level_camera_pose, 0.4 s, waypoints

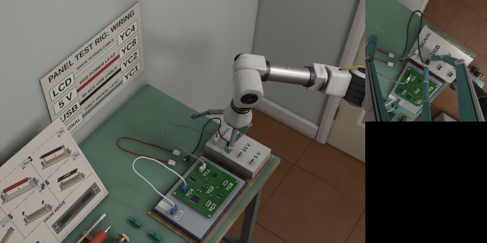R 144 1354 1018, -11 99 12, 81 16 -56, 104, tips 0 -132 182, 19 11 200, -19 11 200. Base. Camera 1437, 0 78 63, 100 0 0
R536839504489599512581516444104t500500500i500500500m500500500 B500500500

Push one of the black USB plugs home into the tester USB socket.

R535840505508599485594488467105t500501500
